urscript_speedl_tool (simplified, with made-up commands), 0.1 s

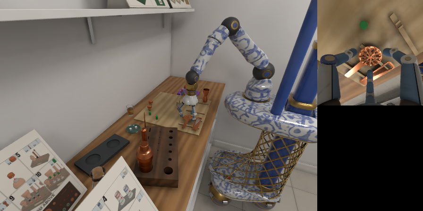R 181 576 889, 0 100 0, 99 0 -14, 71, tips 0 -43 146, 38 21 147, -38 21 146. Base. Camera 616, -1 49 87, 100 1 0

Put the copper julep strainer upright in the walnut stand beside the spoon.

speedl(in_tool([-0.002, -0.004, 0.012, 0.00, 0.00, 0.00]), a=5)
rq_move(128)
set_thumb([0.000, 0.000, 0.000])
set_index([0.000, 0.000, 0.000])
set_middle([0.000, 0.000, 0.000])
set_base([0.000, 0.000, 0.00])
